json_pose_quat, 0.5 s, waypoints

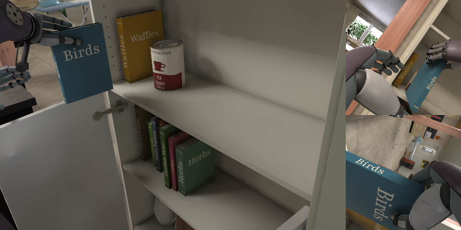R 563 -129 529, 69 -62 -38, 64 77 -8, 14, tips 16 27 139, 21 57 140, 4 56 141, -12 55 136, -28 54 121. L 501 56 421, -13 -99 -4, -90 14 -42, 114, tips 15 24 137, 21 -109 141, 4 -109 141, -13 -110 136, -28 -111 118. Camera -274 -501 753, 87 12 -48, 10 -99 -7
{"right": {"position": [0.563, -0.129, 0.529], "rotation": [0.513, 0.262, 0.787, -0.221], "gripper": 0.014, "thumb": [0.016, 0.027, 0.139], "index": [0.021, 0.057, 0.140], "middle": [0.004, 0.056, 0.141], "ring": [-0.012, 0.055, 0.136], "little": [-0.028, 0.054, 0.121]}, "left": {"position": [0.501, 0.056, 0.421], "rotation": [0.410, 0.347, -0.633, 0.558], "gripper": 0.114, "thumb": [0.015, 0.024, 0.137], "index": [0.021, -0.109, 0.141], "middle": [0.004, -0.109, 0.141], "ring": [-0.013, -0.110, 0.136], "little": [-0.028, -0.111, 0.118]}}

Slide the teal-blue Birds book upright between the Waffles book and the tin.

{"right": {"position": [0.627, -0.195, 0.522], "rotation": [0.517, 0.259, 0.787, -0.216], "gripper": 0.000, "thumb": [0.012, 0.052, 0.130], "index": [0.019, 0.042, 0.134], "middle": [0.004, 0.048, 0.137], "ring": [-0.012, 0.052, 0.135]}, "left": {"rotation": [0.409, 0.346, -0.633, 0.558]}}
